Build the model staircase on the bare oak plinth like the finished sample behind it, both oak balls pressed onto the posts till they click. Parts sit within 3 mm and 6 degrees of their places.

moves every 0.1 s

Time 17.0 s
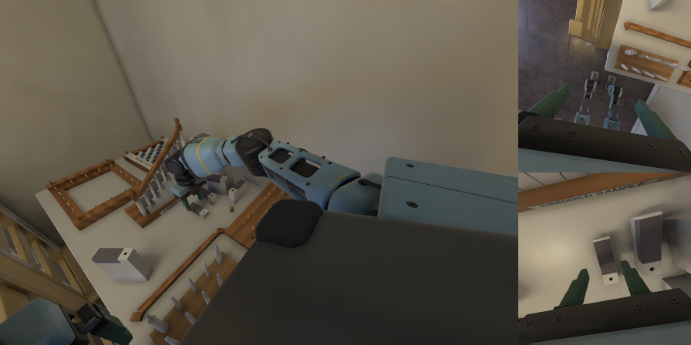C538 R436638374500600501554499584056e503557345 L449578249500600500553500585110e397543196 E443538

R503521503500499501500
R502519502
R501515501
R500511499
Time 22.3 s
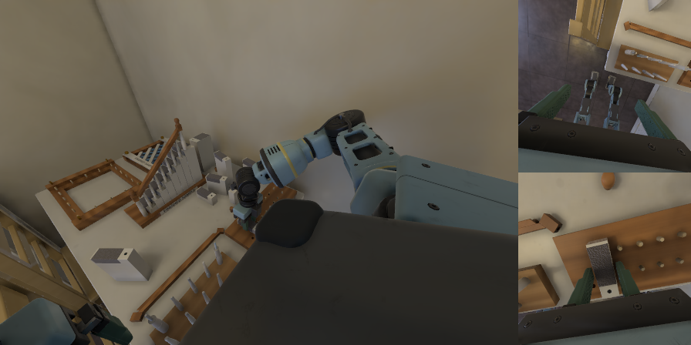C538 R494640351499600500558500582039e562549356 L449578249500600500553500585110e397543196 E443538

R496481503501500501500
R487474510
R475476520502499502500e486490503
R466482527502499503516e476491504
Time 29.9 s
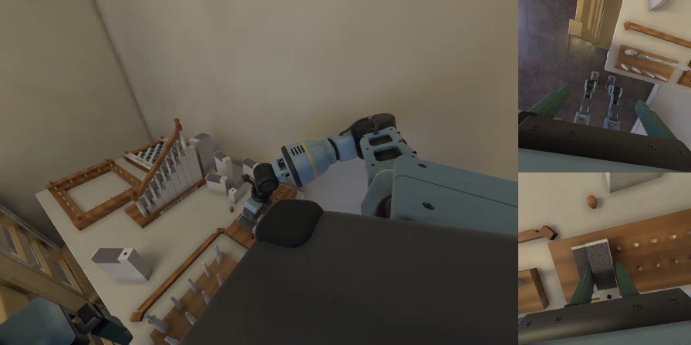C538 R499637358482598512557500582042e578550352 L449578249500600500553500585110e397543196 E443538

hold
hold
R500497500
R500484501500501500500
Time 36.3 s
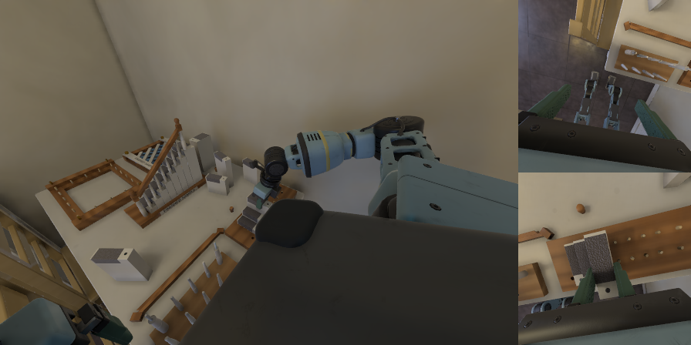C538 R506626363482598511558502582031e588549346 L449578249500600500553500585110e397543196 E443538

R499505499
R500504500
R500503500
R500503500
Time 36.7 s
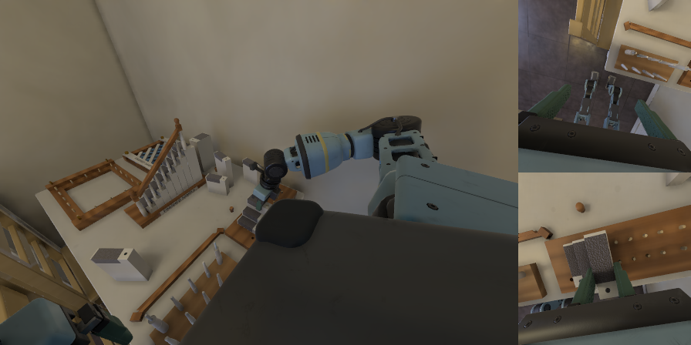C538 R506628363482598511558502582031e587549347 L449578249500600500553500585110e397543196 E443538

R500503500
R500504499
R500505499501500501500
R500506499
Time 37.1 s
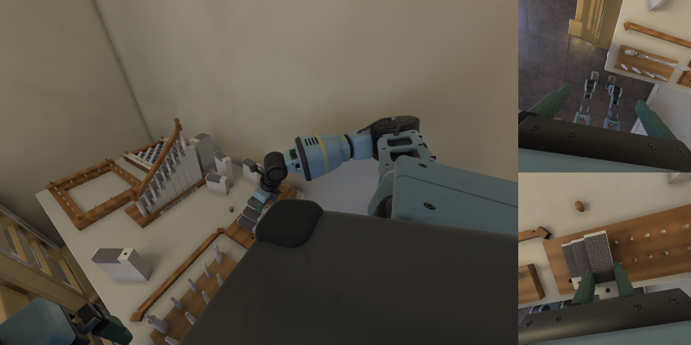C538 R506630363481597512558501582031e587549347 L449578249500600500553500585110e397543196 E443538

R500505499501500500500
hold
R500500500
hold
hold
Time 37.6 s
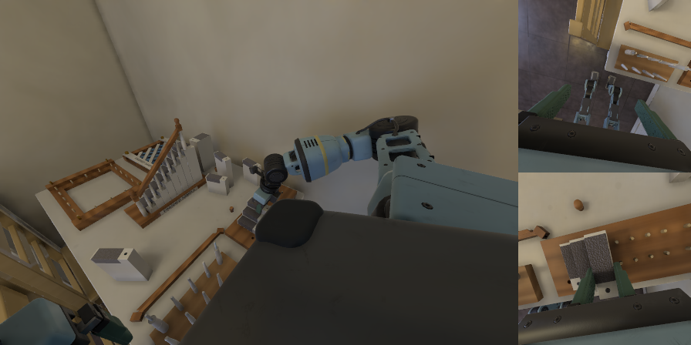C538 R506631363482598512558501582031e587549347 L449578249500600500553500585110e397543196 E443538

R500500500500500500511
hold
hold
hold
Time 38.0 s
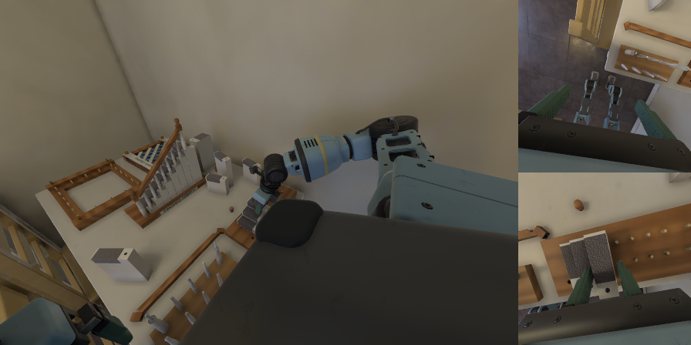C538 R506631363482598512558501582042e587549347 L449578249500600500553500585110e397543196 E443538

R500492501
R499478501500502501500
R490470507501507501500
R477471517502514501500
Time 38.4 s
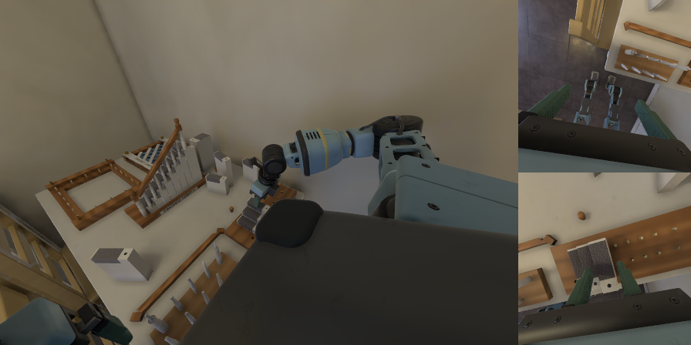C538 R502621365481597515564500577042e587548347 L449578249500600500553500585110e397543196 E443538

R465477526502521502500
R459485531503526503500
R458489532504528503540e453495517
R458492532505530502540e448493515
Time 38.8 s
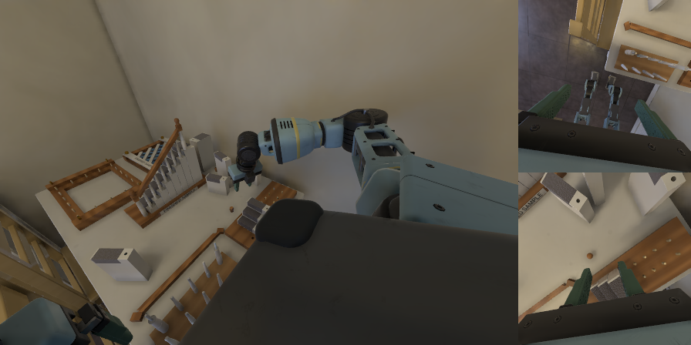C538 R485615378486596526589501546053e570547354 L449578249500600500553500585110e397543196 E443538

R458493532506531502540e444494512
R458495532506531502540e442497507
R459495532506531501536e440498502
R460497532505529500500e434501498
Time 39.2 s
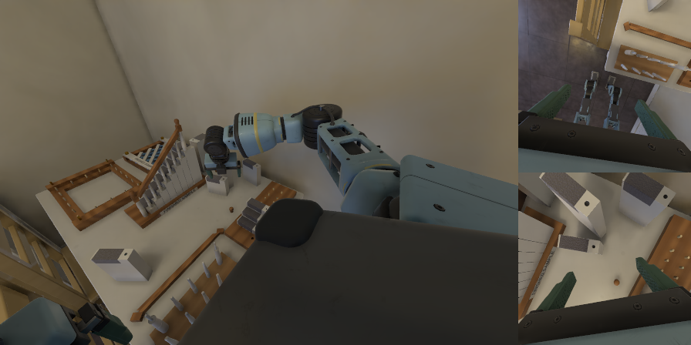C538 R467612393500593537600500501109e544545358 L448578249500600500553500585110e397543196 E443538

R463502530505525500500e438503493
R467503528504521500500
R475506522503515500500
R485514514502509500500
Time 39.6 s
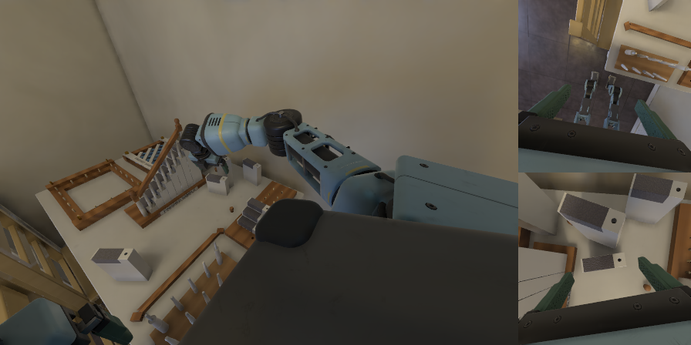C538 R454614403511591539596500473110e519548354 L449578249500600500553500585110e397543196 E443538

R493513509502505500500
hold
hold
hold
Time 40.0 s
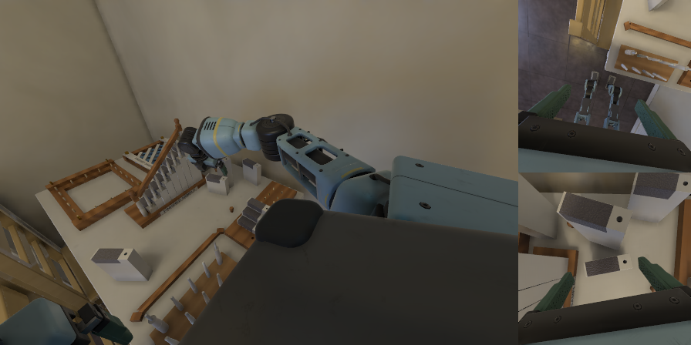C538 R453617405512591540595501470110e515550352 L449578249500600500553500585110e397543196 E443538

R502511503
R504522505500501499500
R504527504
R502525503501500500500
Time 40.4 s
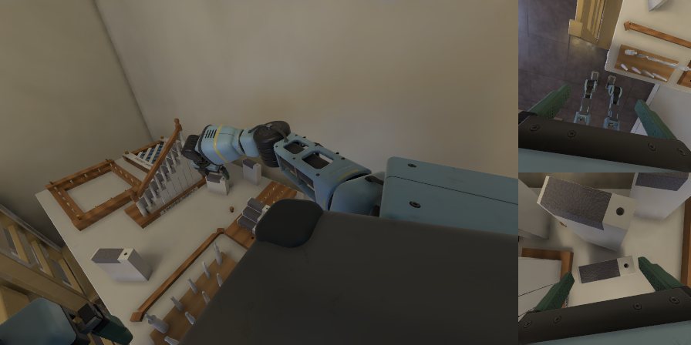C538 R455626406514591540595500469110e513554351 L449578249500600500553500585110e397543196 E443538

R501521503
R501515502
R500508500
R500502500
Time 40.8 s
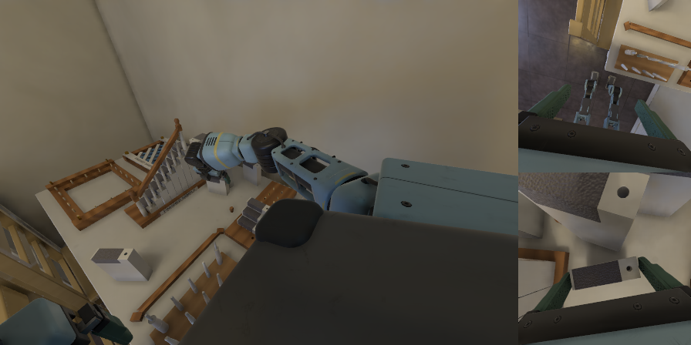C538 R455631407513590541595500469110e512558350 L449578249500600500553500585110e397543196 E443538

hold
R501500500500500500460
R500500500500500500460
R500500500500500500460
